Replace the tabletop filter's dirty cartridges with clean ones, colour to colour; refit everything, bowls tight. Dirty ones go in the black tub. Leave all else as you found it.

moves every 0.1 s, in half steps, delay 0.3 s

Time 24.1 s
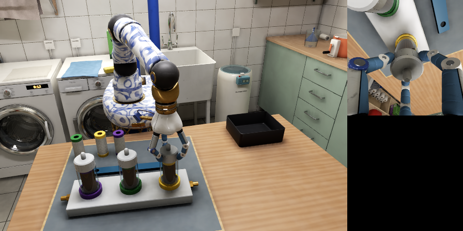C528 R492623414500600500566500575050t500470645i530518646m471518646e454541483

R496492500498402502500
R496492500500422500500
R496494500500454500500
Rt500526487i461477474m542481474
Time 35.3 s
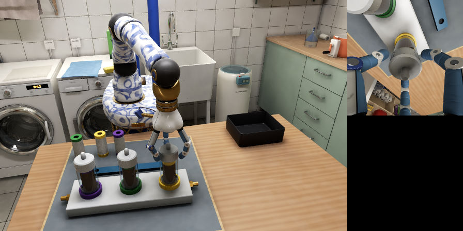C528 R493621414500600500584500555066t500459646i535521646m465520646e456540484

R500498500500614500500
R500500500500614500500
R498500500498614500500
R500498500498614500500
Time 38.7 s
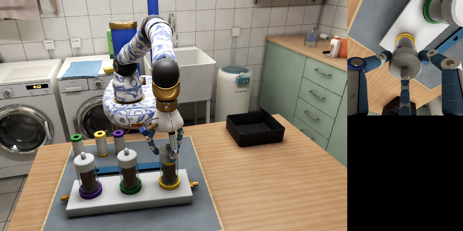C528 R492621414500600500468500595054t500465646i530517647m470517646e482543493

R498498500500456500500t500515495
R498498502500426500500
R498498502498402500500
R498498500500388500500
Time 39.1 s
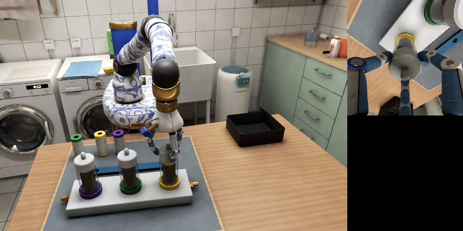C528 R492621414500600500460500592052t500466646i529517646m471517646e481543493

R500498500500384500500
R500498500500384500500
R500498502500384500500
R500498502500384500500
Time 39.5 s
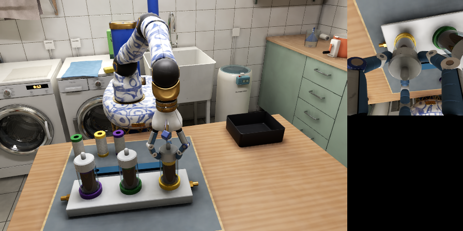C528 R492621414500600500410500543052t500466646i529517646m471516646e478542492

R500498502500384500500
R498498502500386500500
R500496502500386500500i481488492m519489492
R500496502500384500500
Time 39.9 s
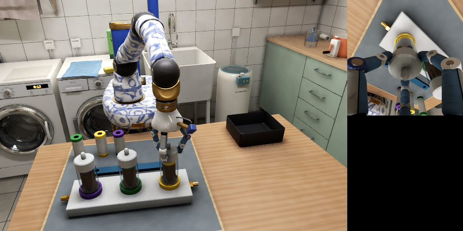C528 R492621414500600500408500460052t500466646i529517646m471517646e474540491

R498496500500384500500
R498496502500384502500
R500496502500384502500
R500496502500384500500
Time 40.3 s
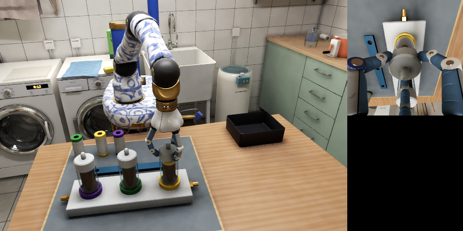C528 R493621414500600500468500405052t500466646i529517646m471517646e469539490

R498496502500386500500
R498496502500386500500
R498496502500384502500
R498496500500384502500
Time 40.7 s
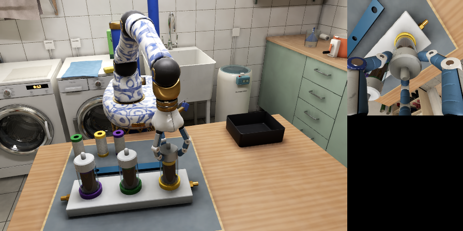C528 R493621414500600500550500413052t500466646i529517646m471517646e465539488

R498496502500384502500
R498494502502386500500
R498494500502386500500
R498494500500384502500
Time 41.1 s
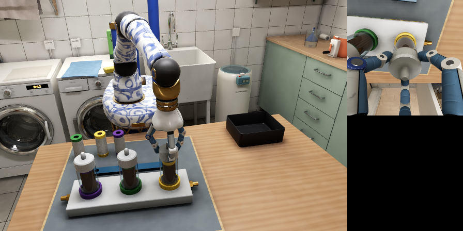C528 R493621414500600500598500480052t500466646i529517646m471517646e460539487

R498494502498384502500
R498494502500384500500i482487492m519488492
R498494500500384500500
R498492500500384502500
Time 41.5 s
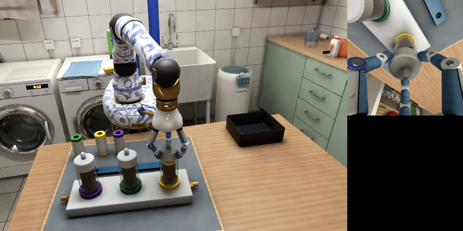C528 R493621414500600500580500560052t500466646i529517646m471517646e456540485

R498492500500386502500
R500492500500394500500
R498492502500408500500
R500496502500436500500
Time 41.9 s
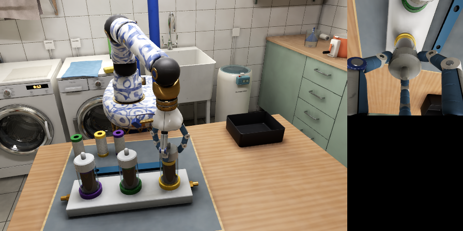C528 R493621414500600500509500600052t500466646i529517646m470516646e452541483

R500500500500470500500
R500498500
hold
hold
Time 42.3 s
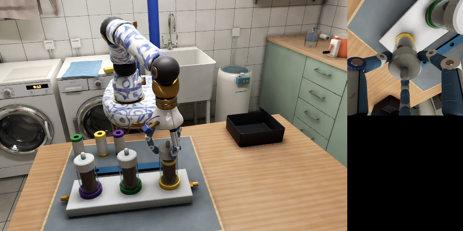C528 R493620414500600500453500588052t500466646i529516646m471517646e449542482

hold
R500478500
R500454502
R500430502
R500418502e502492506
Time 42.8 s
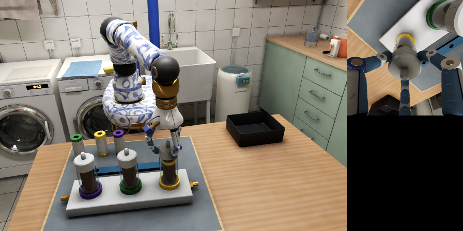C528 R493620414500600500452500588052t500466646i529516646m471517646e449542482

R500410502e502498502
R498410502e506502498
R498408504500502500500e514502497
R499414512500510500500e512496503
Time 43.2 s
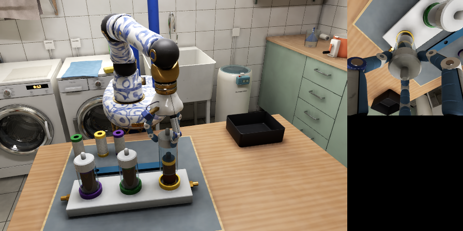C528 R493607414500600500452500588052t500466646i529516646m471517646e449540483

R495436542500538500500
R491462574500570500500
R487486595500590500500
R489510601502596500500
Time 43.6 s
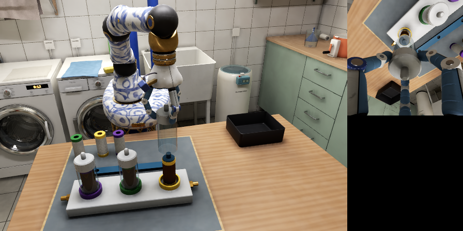C528 R493588415501600499455501589052t500466646i529516646m471517646e451540484

R489548597502594500500
R489578593500590498500m518487492
R487592591500588498500
R487592589502586498500
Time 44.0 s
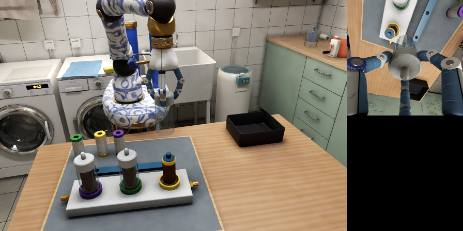C528 R491584433500600499512501599052t500466646i529516646m471517646e444524500

R490594585502582498500
R490596578500576500500
R492600554500552500500
R496600526502526500500
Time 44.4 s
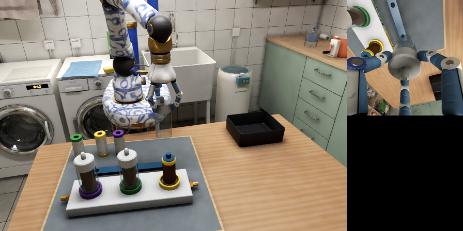C528 R488602453500600499570501572052t500465646i529516646m471516646e443515516

R497584508502510500500
R500560502
R502536502
R500522498
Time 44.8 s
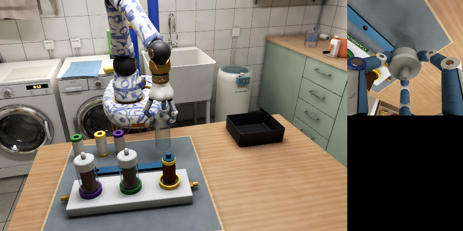C528 R486623464500600500592500539052t500465646i529516646m471516646e445514517

hold
R498506500
hold
hold
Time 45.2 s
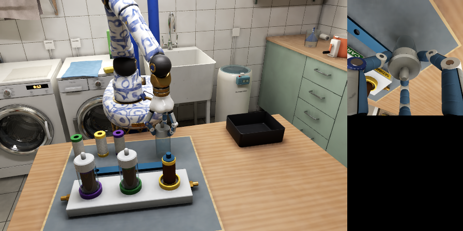C528 R486632465500600500592500538051t500465646i529516645m471516645e446517512

R498504500500496500500t500509498i491494497m510494497
R498502500500494500500t500501500i499500500m501500500
R500500500500492500500t500499500i501500500m499500500
R500502500500492500500t500498500i501500500m499500500
R500502500500492500500t500498500i501500500m499500500
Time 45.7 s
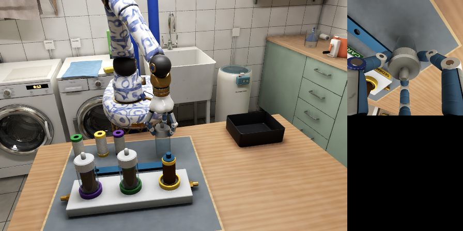C528 R486632465500600499592501539052t500465646i529516645m470516645e446517512

R498496500500492500500t500498500i502501500m498501500
R498476500t500497500i503502500m497502500
R500454500t500498500
R500430500i503502500m498502500
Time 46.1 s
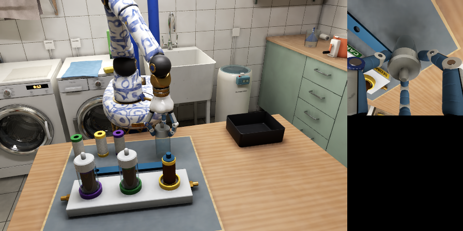C528 R486632465500600499590501544056t500462646i531517646m468517646e445517512

R500416494502504500500t500499501i502502501
R505422460502520500500i502502501m499502501
R510440422500538500500
R514464389500554498500t500499500m499501501
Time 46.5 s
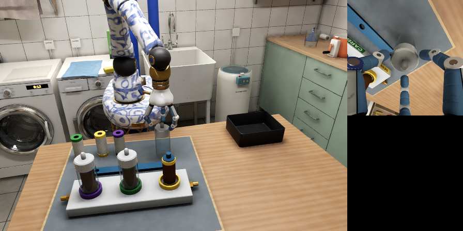C528 R486624464500600499589501546062t500460646i534519646m466519646e444514517

R515480373500562498500
R516490367500566500500
R516494369500566500500
R515504377498562500500
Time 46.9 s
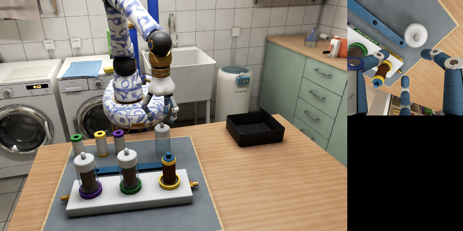C528 R488611450500600500597500523066t500459647i535520647m464521647e445516512

R512514393496554500500
R509530432496534500500
R504538470498516500500
R501526492
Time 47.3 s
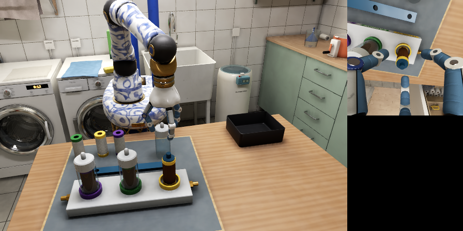C528 R491609423500600501597500477067t500458647i535520647m464521647e452531492

R500510496
hold
hold
R500510500t500503500i498499500m503498500
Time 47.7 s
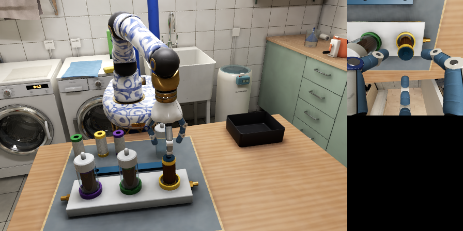C528 R493615414500600501592500462067t500458647i535520647m464521647e455539485

R500520500t500509500i493496500m508496500
R500522500t500512500i490494500m511494500
R502520500t500513500i490494500m511494500
R502518500t500512500i490494500m511494500
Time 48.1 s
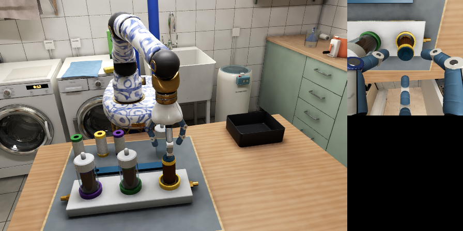C528 R493617414500600500592500462064t500460647i535520647m466520647e455539485

R500516500t500503499i496498499m504497499
R500514500t500509497i489494496m511493496
R500514500t500503500i497498500m502498500
Rt500505499i495497498m506497498
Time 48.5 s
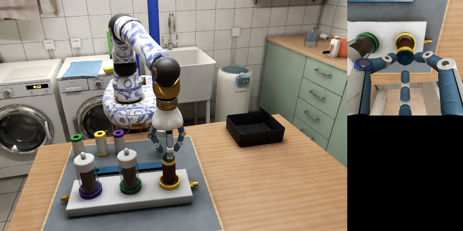C528 R493621414500600500592500462035t500476647i523513647m478513647e455540484

Rt500498502i502501502m498501502
Rt500498501i501501501
hold
Rt500503500i499499501m502499500
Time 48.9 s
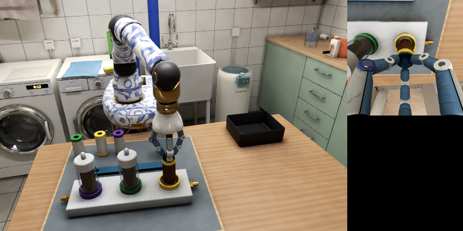C528 R493623414500600500592500462023t500480646i517510645m484509645e456541484

Rt500505500i497498501m505498500
Rt500505500i496498500
Rt500505500i495497500m505497500
Rt500505500i495497500m505497500
Rt500505500i495497500m505497500
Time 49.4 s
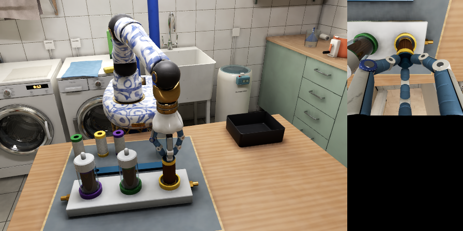C528 R493623414500600500592500462021t500482647i517510647m485509647e456541484

Rt500500499i497498500m500500499
Rt500506497i492496496m508495495
Rt500512494i486492491m515491491
hold
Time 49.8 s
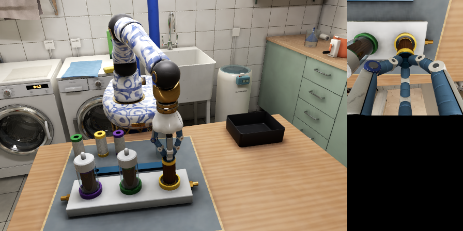C528 R493623414500600500592500462013t500486648i513508648m488507648e455541484

hold
hold
hold
hold
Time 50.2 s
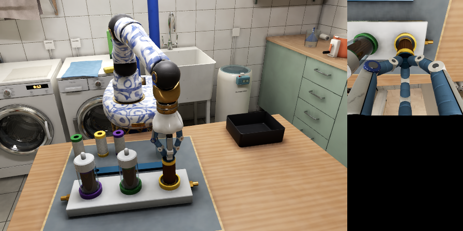C528 R493623414500600500592500462011t500487647i512507647m489507647e456541484

hold
R500496502
R500492502
R498488500
R498486500
R500484500
R500482502
R500486500t500512494i486491491m515491491
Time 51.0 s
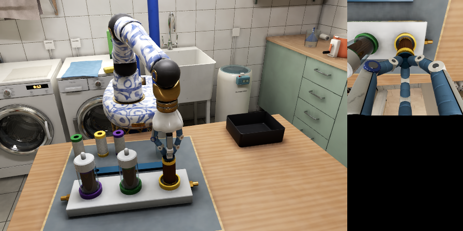C528 R493622414500600500592500462011t500487647i512507647m489507647e455540484

Rt500514493i484490489m517489489
R500500500t500512494i486491491m515491491
Rt500511495i488492493m513492492
R500496502
